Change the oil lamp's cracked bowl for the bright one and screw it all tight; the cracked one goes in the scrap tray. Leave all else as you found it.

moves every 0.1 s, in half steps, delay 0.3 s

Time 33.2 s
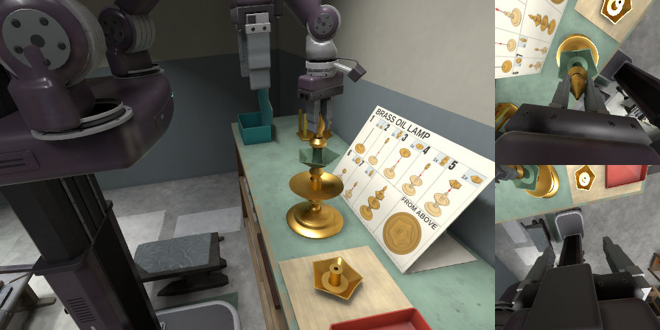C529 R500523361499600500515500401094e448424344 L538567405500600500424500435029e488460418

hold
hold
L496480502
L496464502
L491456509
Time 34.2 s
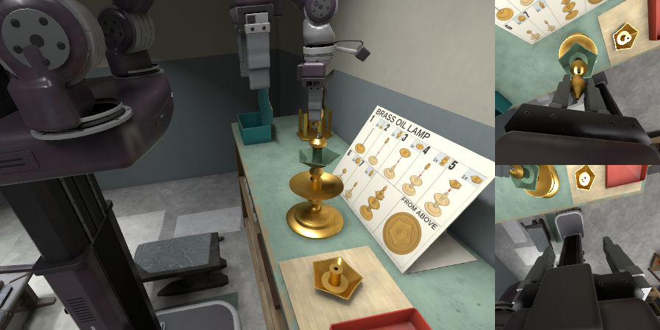C529 R500523362499600500515500401094e448424345 L537558407501600500455500411029e485455420

R559558573 L454494597
R561558574502500497500 L452494596
R561560574 L450492597
R559560573 L451492595
R560560571502502497500 L452494593
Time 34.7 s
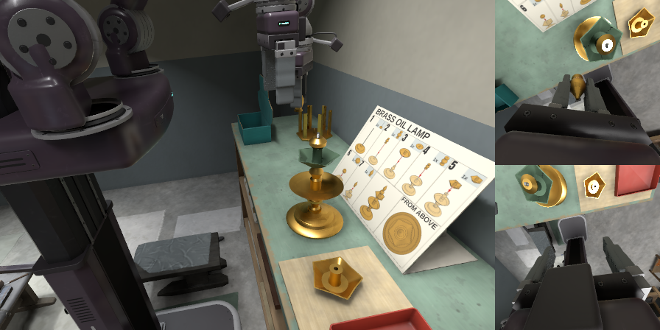C529 R512535375498600499515500401094e466430354 L528556428501600499455499411029e479447431

R562558572 L457494590
R560562568 L464494572
R553562561 L474494550
R536560542 L484496526
R520554524
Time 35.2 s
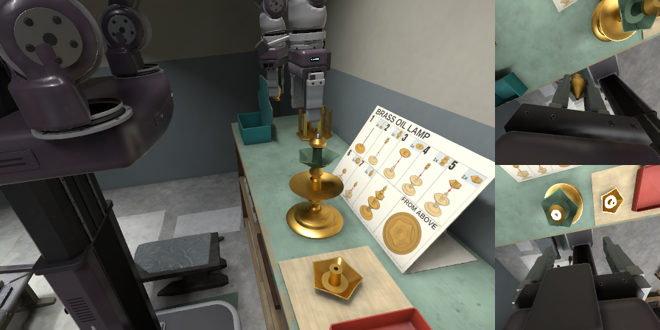C529 R530552397499600499514500401094e488450372 L515554455501600499455499411029e470442446

R507532507502500497500
hold
R500498497
hold
hold
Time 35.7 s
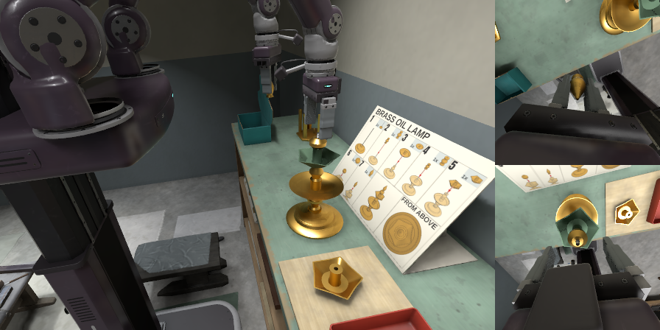C529 R537566406500600500514500401094e494461377 L512554460500600499455500411029e470441448

L498498499
hold
hold
R496496495 L496496495
hold
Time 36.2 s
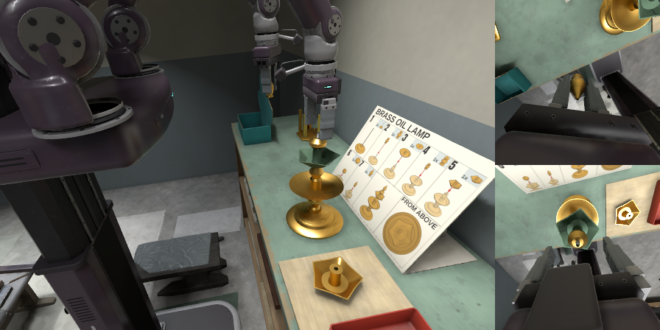C529 R537566406500600500514500401094e494461377 L512554460500600499455500411029e470441448

hold
hold
R498518499500500500464
R501538498
R501546498
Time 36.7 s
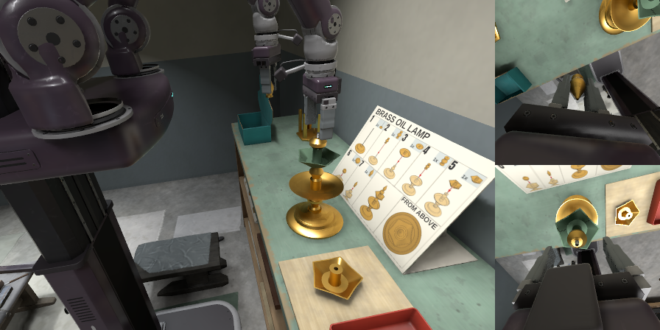C529 R537565405500600500514500401094e494461377 L512554460500600499455500411029e469441448

R500542497
R497526498
hold
hold
hold
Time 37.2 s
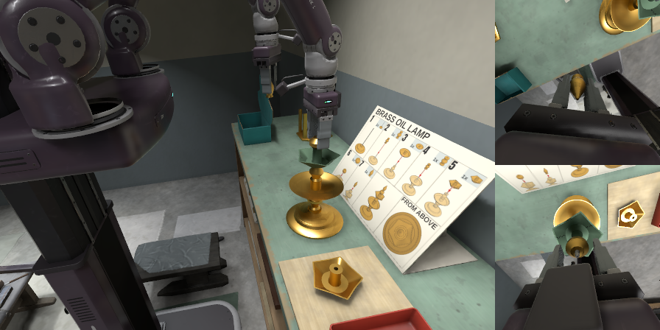C529 R538575405500600500514500401058e497468379 L512554460500600499455500411029e469441448

R498498499500500500460
R500498497500500500460
R498498496500500500460
R497498498501500498490
R497496498500500500490
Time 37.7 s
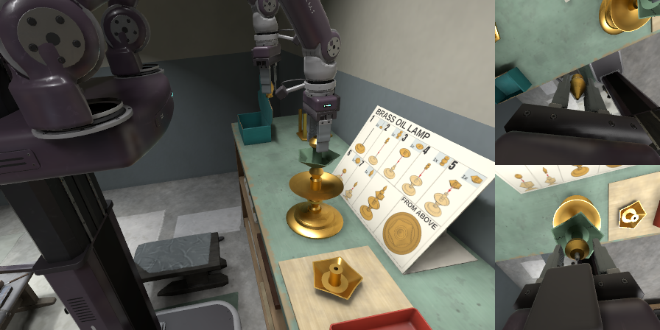C529 R538575405500600500514500401043e497468379 L512554460500600499455500411029e469441448

R500480497500500500490
R500462497
R497450498
R498446496
R500446493
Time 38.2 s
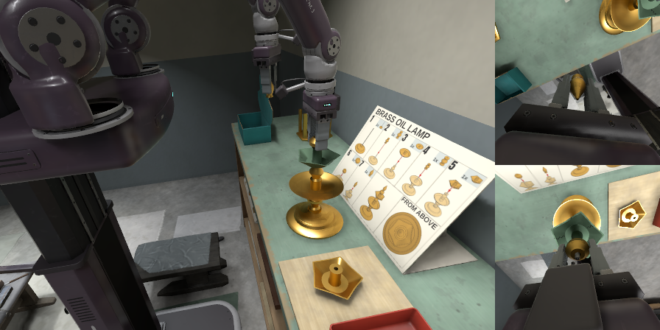C529 R538573405500600500514500401043e496465378 L512554460500600499455499411029e469441448

R504448488
R511460471 L500498497
R519474452
R529488430
R534500416
